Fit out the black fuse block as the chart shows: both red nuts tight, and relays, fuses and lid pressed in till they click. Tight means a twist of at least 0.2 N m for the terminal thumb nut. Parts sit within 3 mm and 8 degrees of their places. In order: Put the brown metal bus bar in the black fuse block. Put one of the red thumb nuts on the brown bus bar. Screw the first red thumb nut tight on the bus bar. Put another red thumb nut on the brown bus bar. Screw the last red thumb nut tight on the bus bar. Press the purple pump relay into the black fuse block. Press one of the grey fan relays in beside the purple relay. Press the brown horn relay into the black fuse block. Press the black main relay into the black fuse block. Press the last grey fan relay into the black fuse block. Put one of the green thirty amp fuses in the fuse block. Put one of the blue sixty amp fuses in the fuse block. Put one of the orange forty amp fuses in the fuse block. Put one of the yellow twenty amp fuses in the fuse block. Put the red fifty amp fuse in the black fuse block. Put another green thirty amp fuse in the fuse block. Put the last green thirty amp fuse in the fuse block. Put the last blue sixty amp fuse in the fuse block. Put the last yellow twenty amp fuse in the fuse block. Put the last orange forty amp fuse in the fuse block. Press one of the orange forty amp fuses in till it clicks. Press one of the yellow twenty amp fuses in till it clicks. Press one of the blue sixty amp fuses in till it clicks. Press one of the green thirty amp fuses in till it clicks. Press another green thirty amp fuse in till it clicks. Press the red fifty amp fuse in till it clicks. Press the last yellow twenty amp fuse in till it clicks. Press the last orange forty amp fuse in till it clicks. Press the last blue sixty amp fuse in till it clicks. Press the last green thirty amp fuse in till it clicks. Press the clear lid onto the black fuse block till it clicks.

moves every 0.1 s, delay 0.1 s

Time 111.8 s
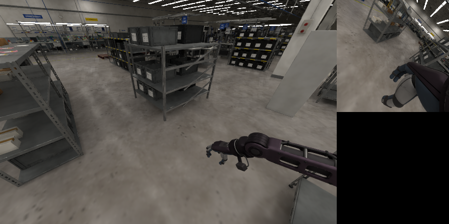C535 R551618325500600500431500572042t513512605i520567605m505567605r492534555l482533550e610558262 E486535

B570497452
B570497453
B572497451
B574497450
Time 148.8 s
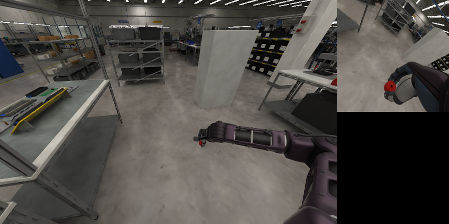C535 R542620348500600500503500600020t513522604i520554605m505555605r492536547l482535543e597561289 E486535

B500494477
B500495483
B500496489
B500498495
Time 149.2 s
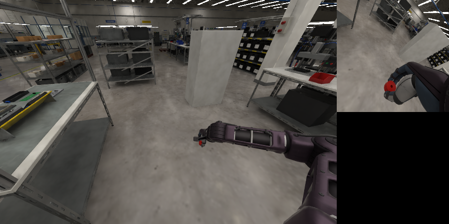C535 R542620348500600500503500600020t513522604i520554605m505555605r492536547l482535543e597561289 E486535

B501500499
B505501500
B510500500
B514500500
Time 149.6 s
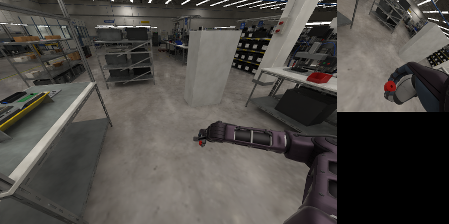C535 R542620349500600500503500600020t513522604i520554605m505555605r492536547l482535543e597561290 E486535

R500501502500501500500 B518500500
B523500500
B528500500
B532500500
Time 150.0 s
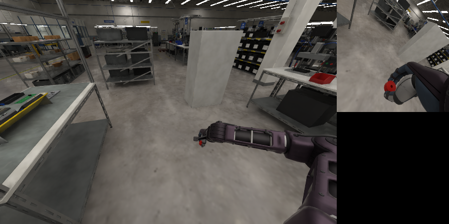C535 R542620349500600500504500600020t513522604i520554605m505555605r492536547l482535543e597561289 E486535

B535500500
B539500500
B543500500
B547500500
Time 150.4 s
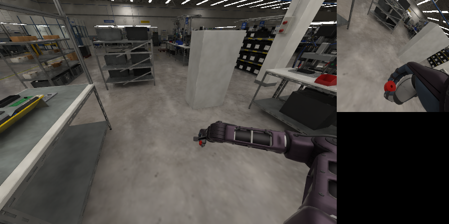C535 R542620349500600500504500600020t513522604i520554605m505555605r492536547l482535543e597561289 E486535

B550500500
B553500500
B557500500
B559500500
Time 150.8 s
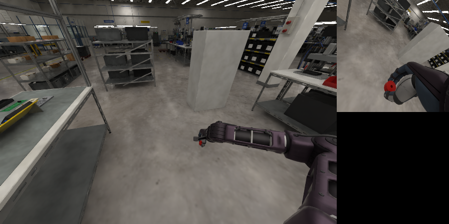C535 R542620349500600500504500600020t513522604i520554605m505555605r492536547l482535543e597561289 E486535

B561500500
B563500500
B565500500
B567500500
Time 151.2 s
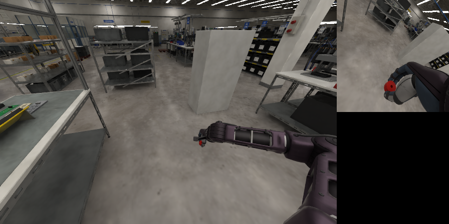C535 R542620348500600500504500600020t513522604i520554605m505555605r492536547l482535543e597561289 E486535

B568500500
B570500500
B570500500
B570500500
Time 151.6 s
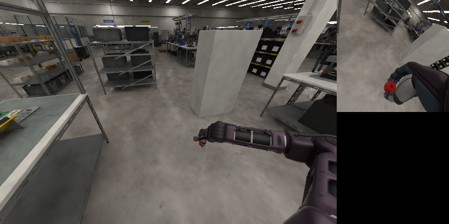C536 R542620348500600500504500600020t513522604i520554605m505555605r492536547l482535543e597561288 E486535

B572500500
B571500500
B570500500
B570500500
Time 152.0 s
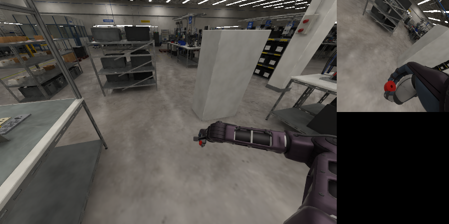C536 R542620348500600500504500600020t513522604i520554605m505555605r492536547l482535543e597561289 E486535

B569500500
B568500500
B566500500
B565500500
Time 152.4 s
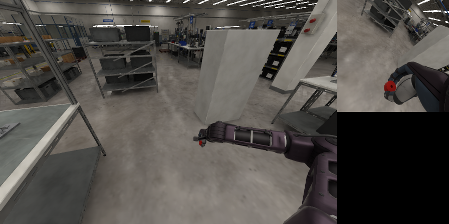C535 R542620348500600500504500600020t513522604i520554605m505555605r492536547l482535543e597561289 E486535

B562500500
B559500500
Rt501513497 B558500500
B555500500
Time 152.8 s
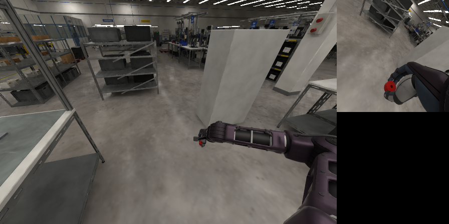C536 R542620348500600500504500600020t512522604i520554605m505555605r492536547l482535543e597561288 E486535

B552500500
B549500500
Rt502515496i499491497 B544500500
B542500500
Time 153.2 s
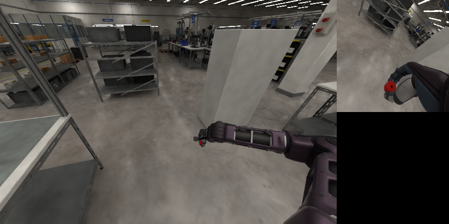C536 R542620348500600500504500600020t512522605i520554605m505555605r492536547l482535543e597561288 E486535

B537500500
B534500500
B530500500
B525500500
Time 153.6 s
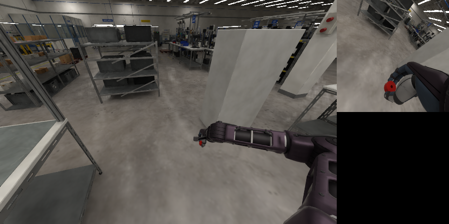C536 R542620348500600500504500600020t512522604i520553605m505555605r492536547l482535543e597561288 E486535

B520500500
B516500500
B513500500
Rt504515496 B508500500
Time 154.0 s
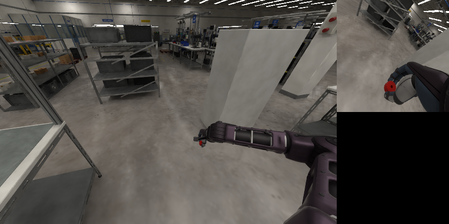C536 R542620348500600500504500600020t512522604i520553605m505555605r492536547l482535543e597561288 E486535

hold
B502500500
Rt502516496i498490497 B506500500
B511500500
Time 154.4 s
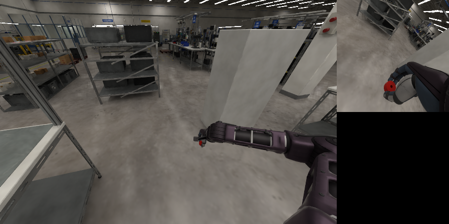C535 R542620349500600500504500600020t513522605i520554605m505555604r492536547l482535543e597561290 E486535

B515500500
Rt502517495m500494498 B519500500
B524500500
B528500500
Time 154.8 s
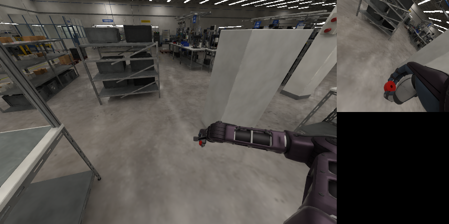C535 R542620349500600500504500600020t513522605i520554605m505555605r492536547l482535543e597561289 E486535

Rt502518495i499489496 B532500500
Rm500493498 B536500500
B540500499
Rt503519495 B544500499
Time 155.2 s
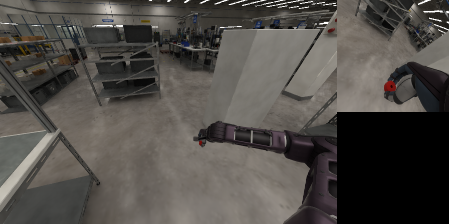C535 R542620349500600500504500600019t512522605i521553605m505555605r492536547l482535543e597561289 E486535

B547500500
B550500500
B552500500
B556500500
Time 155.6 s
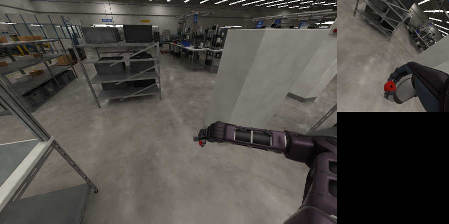C535 R542620348500600500504500600019t512522605i521553605m505555605r492536547l482535543e597561289 E486535

B559500500
B561500500
B563500500
B565500500
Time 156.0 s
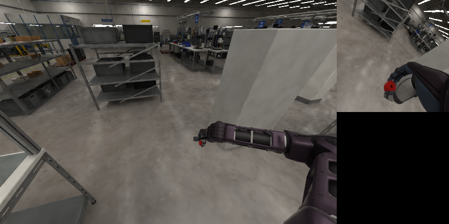C535 R542620348500600500504500600019t512522605i521553605m505555605r492536547l482535543e597561289 E486535

B567500500
B569500500
B568500500
B570500500
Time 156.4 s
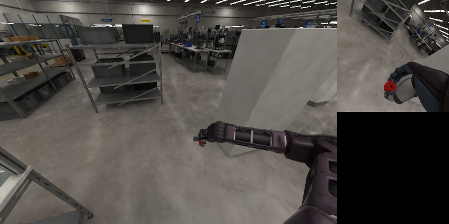C536 R542620348500600500504500600019t512522605i521553605m505555605r492536547l482535543e597561289 E486535

B571500499
B571500499
B572500500
B570500500
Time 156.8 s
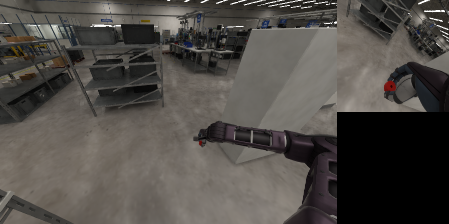C536 R542620348500600500504500600019t512522605i521553605m505555605r492536547l482535543e597561289 E486535

B569500500
B568500500
B568500500
B567500500
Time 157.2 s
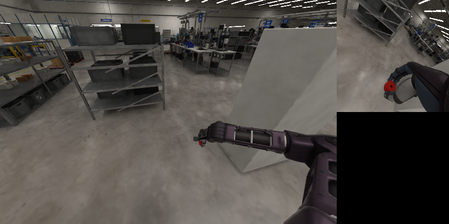C535 R542620348500600500504500600019t512522605i521553605m505555605r492536547l482535543e597561289 E486535

Rt504519494i497488496 B565500500
B562500500
B560500500
B557500499
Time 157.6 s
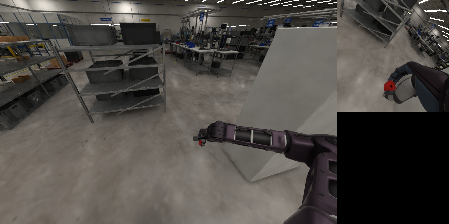C536 R542620348500600500504500600020t514522605i519554605m505555605r492536547l482535543e597561288 E486535

B554500499
B552500500
B549500500
B545500500
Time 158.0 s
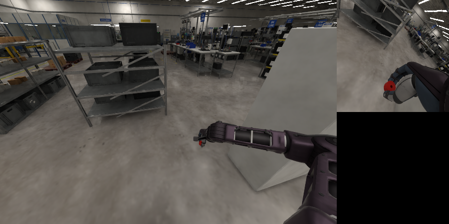C536 R542620348500600500504500600020t514522605i519554605m505555605r492536547l482535543e597561288 E486535

B542500500
Rt501520494m500493497 B539500500
B535500500
B531500500
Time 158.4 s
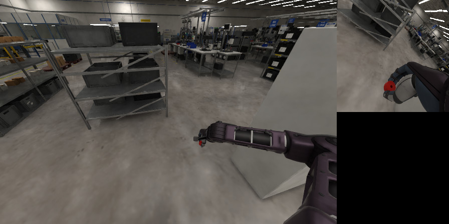C536 R542620348500600500504500600020t513522605i519554605m505555605r492536547l482535543e597561288 E486535

B526500500
B521500500
B517500500
B514500500
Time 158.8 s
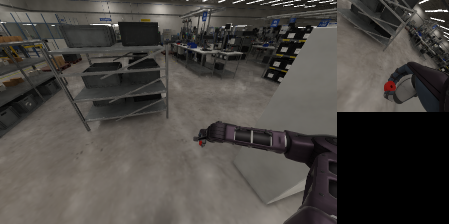C536 R542620348500600500504500600020t513522605i519554605m506555605r492536547l482535543e597561288 E486535

B509500500
B504500500
B502500501
B505500504
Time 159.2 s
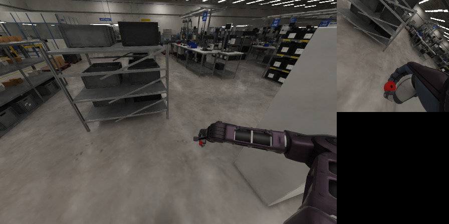C536 R542620348500600500504500600020t513522605i519554605m506555605r492536547l482535543e597561288 E486535

B509500508
B514500513
B518500517
B523500522
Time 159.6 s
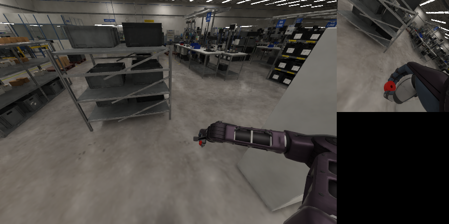C535 R542620349500600500504500600020t513522605i519554605m506555605r492536547l482535543e597561289 E486535

B527500526
B531501529
B536501533
B539501536
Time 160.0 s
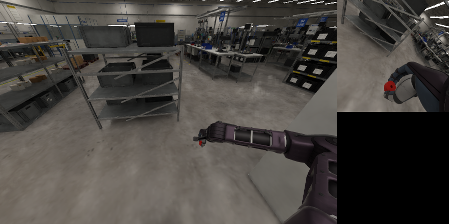C535 R542620349500600500504500600020t513522605i519554605m506555605r492536547l482535543e597561289 E486535

B543502540
B547502544
B550502547
B553502550
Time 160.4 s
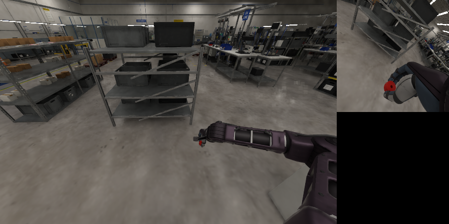C535 R542620348500600500504500600020t513522605i519554605m506555605r492536547l482535543e597561289 E486535

B556503553
B558503555
B560504557
Rt501520493i499489496 B563504560
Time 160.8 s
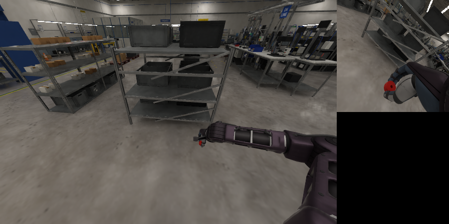C535 R542620349500600500504500600020t513522605i519554605m506555605r492536547l482535543e597561289 E486535

B564503560
B567503563
B569504565
Rt503516495i498490497m499493497 B569505565
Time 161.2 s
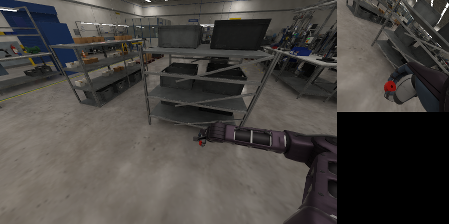C536 R542620348500600500504500600019t511523604i520554605m506555605r492536547l482535543e597561289 E486535

Rt503513497i498492498m500494498 B570505566
B571504567
Rm500495498 B571504566
B570504566
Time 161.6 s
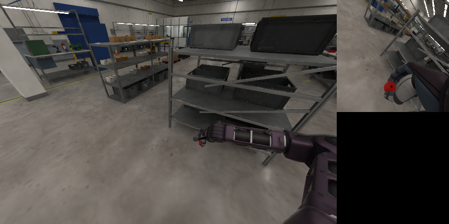C536 R542620348500600500504500600020t512522605i520554605m506555605r492536547l482535543e597561288 E486535

B571504567
B569504566
B569505565
B566504562
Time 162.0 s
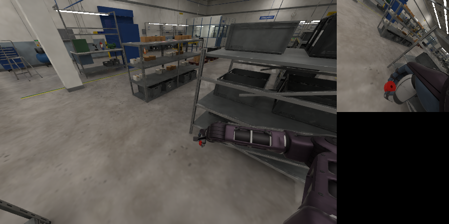C536 R542620348500600500504500600020t512522605i520554605m505555605r492536547l482535543e597561288 E486535

B565503561
B565503561
B561504558
B558503555
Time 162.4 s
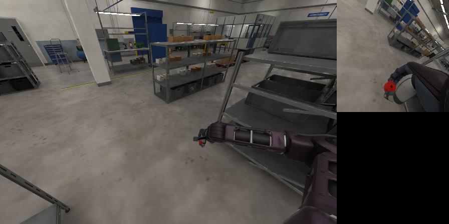C536 R542620348500600500504500600020t512522605i520554605m505555605r492536547l482535543e597561288 E486535

B557503553
B553502550
B551502548
B547502544
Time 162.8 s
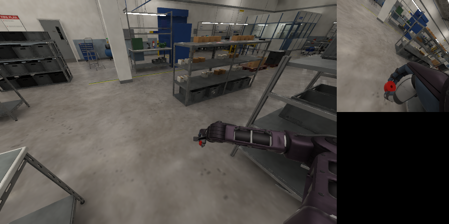C536 R542620348500600500504500600020t512522605i520554605m505555605r492536547l482535543e597561288 E486535

B543502540
B540502538
B536501534
B532501530
